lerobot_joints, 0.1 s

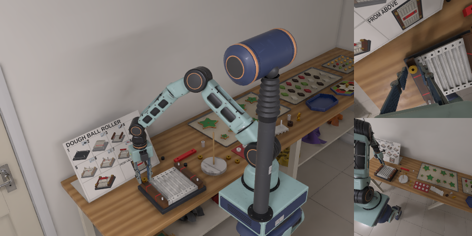R joints -11 46 22 95 -23 44 -123, 506 243 85, 1 1 -100, -24 -97 -1, 37. Torso joints 449. Base. Camera -659 923 1210, 68 -52 -52, -64 -77 -6
{"j1.pos": -11.0, "j2.pos": 45.5, "j3.pos": 22.2, "j4.pos": 94.6, "j5.pos": -22.6, "j6.pos": 43.9, "j7.pos": -122.8, "grip.pos": 27, "t1.pos": 448.7, "forward.pos": 0.0, "left.pos": 0.0, "turn_left.pos": 0.0}

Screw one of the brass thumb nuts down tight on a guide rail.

{"j1.pos": -6.5, "j2.pos": 47.0, "j3.pos": 28.9, "j4.pos": 94.8, "j5.pos": -29.8, "j6.pos": 45.2, "j7.pos": -145.4, "grip.pos": 27, "t1.pos": 448.7, "forward.pos": 0.0, "left.pos": 0.1, "turn_left.pos": 0.0}
